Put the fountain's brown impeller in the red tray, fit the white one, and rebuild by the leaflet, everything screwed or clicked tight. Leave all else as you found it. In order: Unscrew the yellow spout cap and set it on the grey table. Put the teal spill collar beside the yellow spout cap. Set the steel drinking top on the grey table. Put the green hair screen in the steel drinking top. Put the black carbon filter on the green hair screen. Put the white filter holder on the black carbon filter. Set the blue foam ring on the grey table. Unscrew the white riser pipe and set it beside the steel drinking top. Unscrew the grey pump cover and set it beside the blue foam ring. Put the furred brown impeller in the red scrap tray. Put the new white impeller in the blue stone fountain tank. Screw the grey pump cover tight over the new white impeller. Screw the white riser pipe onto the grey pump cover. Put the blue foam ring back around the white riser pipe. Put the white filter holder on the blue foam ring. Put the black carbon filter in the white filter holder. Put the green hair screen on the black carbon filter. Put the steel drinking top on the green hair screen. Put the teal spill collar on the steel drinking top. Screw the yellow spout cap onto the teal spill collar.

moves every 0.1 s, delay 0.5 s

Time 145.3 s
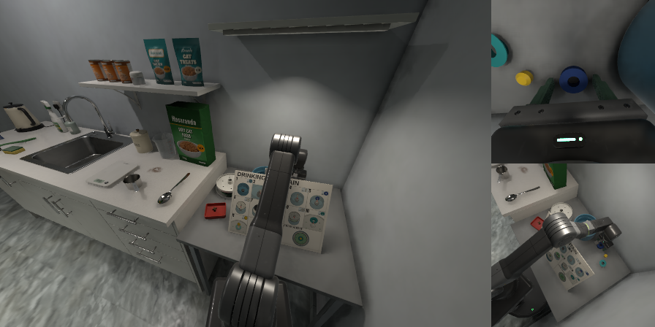C535 R576680443500600500405500532074e535572375

hold
hold
R499491499
R497480500
R491466500
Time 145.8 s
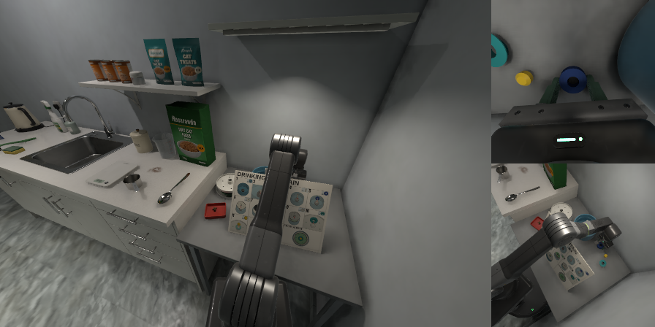C535 R576680443500600500405500532050e535572375

R486457500
R482454500
R480456501
R478464501
R474472501
R466475502
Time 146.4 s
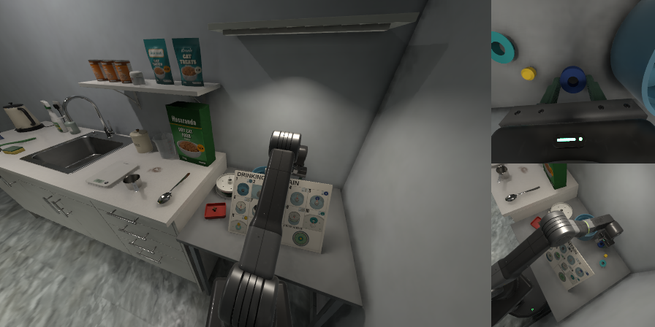C535 R572667443500600500405500532049e532564372

R458475503
R455478503
R454481503
R456488502
R462496502
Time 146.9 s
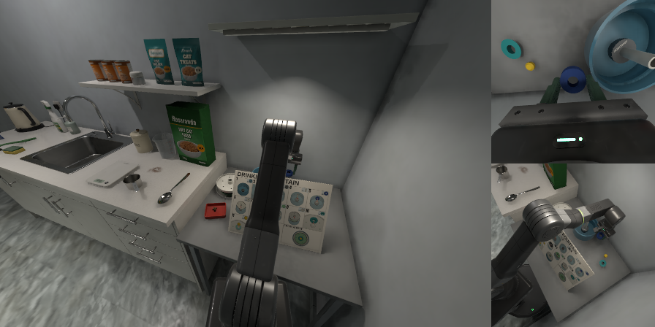C535 R561649444500600500405500532049e523553366

R476504502
R489509500
R497507499
hold
hold
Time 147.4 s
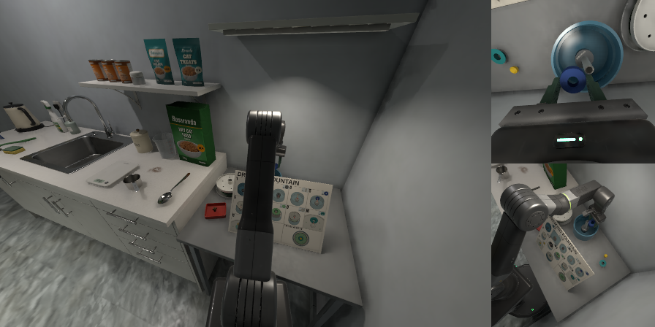C535 R537640446500600500405500532049e511548363

R500501499
R500504499
R500505499
R500504499
R499503499
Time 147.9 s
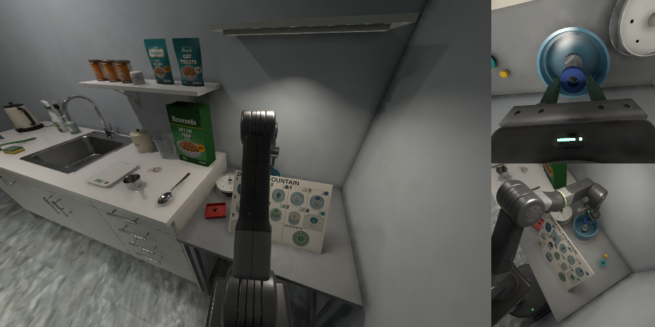C535 R532643447500600500405500532049e509548364

R499503499
R500502499
hold
hold
hold
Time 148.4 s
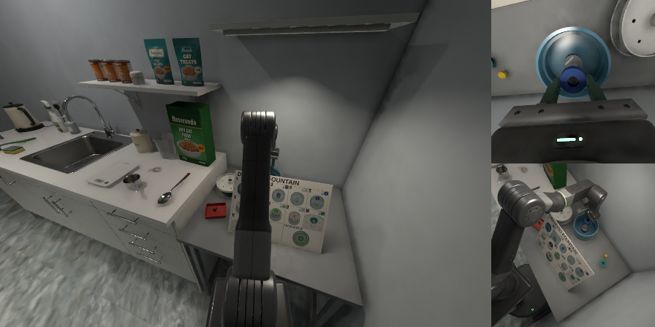C535 R532645447500600500405500532049e510549365

R500507499
R500516499
R500521499
R500522499
R500523499
R500524499
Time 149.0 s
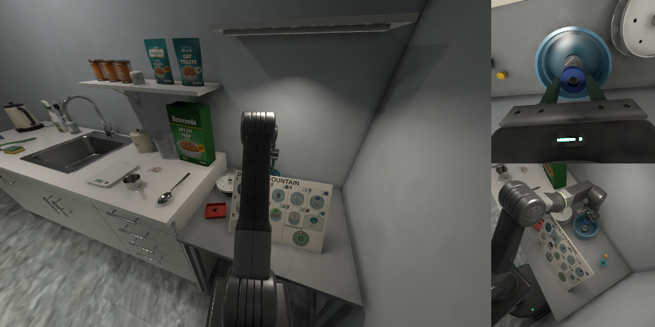C535 R532646447500600500405500532049e510550365

R500523499
R499521499
R500515499
R500508499500500500521
R500503499
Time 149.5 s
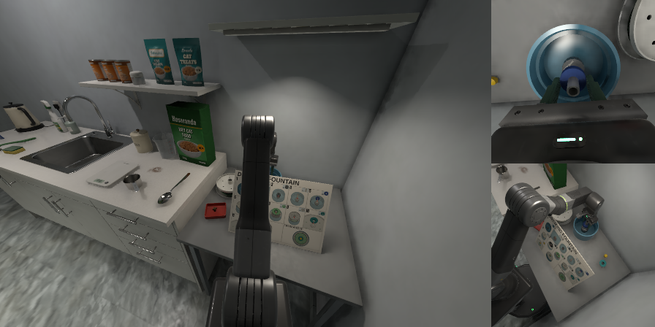C535 R532659447500600500405500532049e510555369

hold
hold
hold
hold
hold
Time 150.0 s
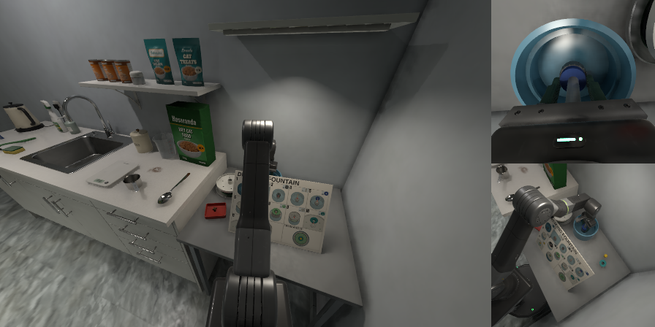C535 R532668447500600500405500532050e510558372

hold
R499490499
R500478499
R500464499
R499454499500500500480
R496454498
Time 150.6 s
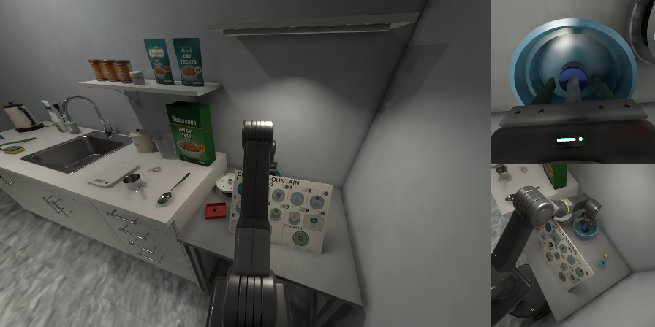C535 R532668447500600500405500532070e510558372

R491461498
R476477497
R461493495
R453504494
R451509494
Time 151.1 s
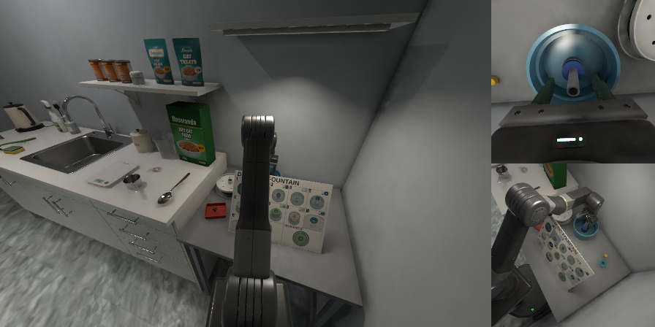C535 R532651447500600500405500532070e509550365

R451513494
R451515494
R451516494
R452516493
R455516494
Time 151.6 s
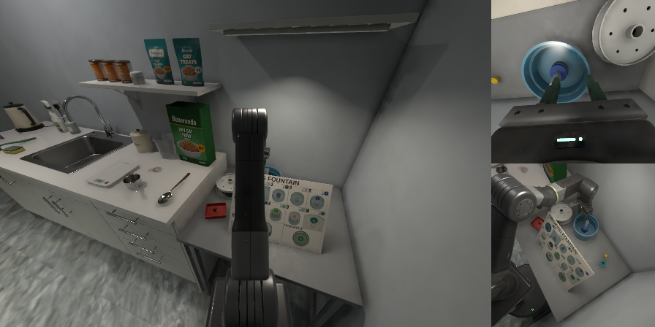C535 R514644445500600500405500532050e499546362

R461516495
R474515496
R488512498
R497506499
R500501499
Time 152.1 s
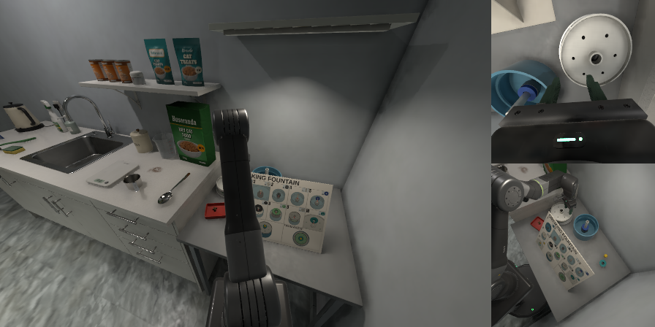C535 R485654441501600500405501532050e486548362

hold
hold
hold
hold
R501499499
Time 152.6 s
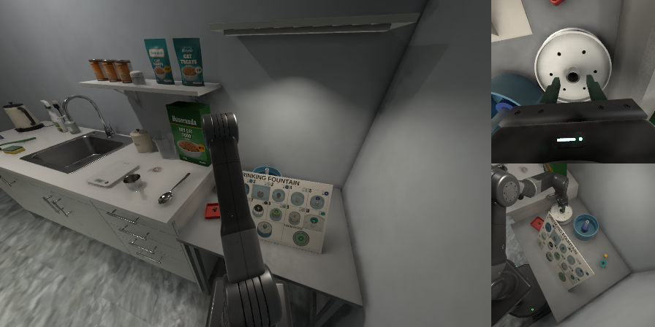C535 R477660440500600500405500532050e482550363

hold
R501499499
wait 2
R501505499
R501512499
R501515499
R500514499
R500511499
R500506499
hold
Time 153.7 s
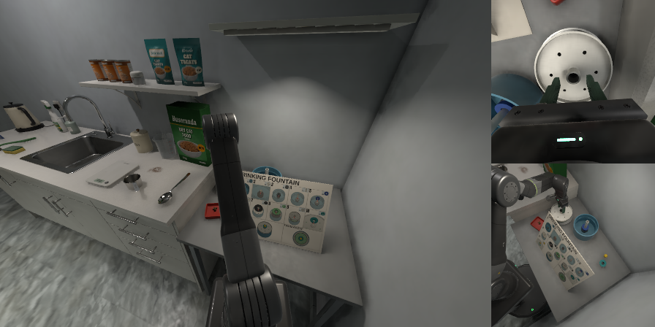C535 R477662440500600500405500532050e482551364

R501500499
R501499499500500500460
R501499499500500500460
R500499499501500500460
hold
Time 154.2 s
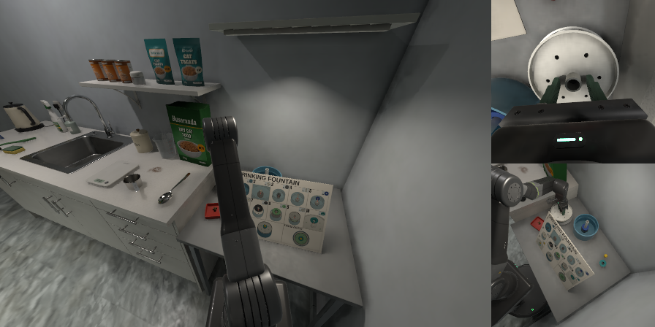C535 R477667440500600500405500532050e481554366

hold
R501499499500500500470
hold
hold
hold
hold
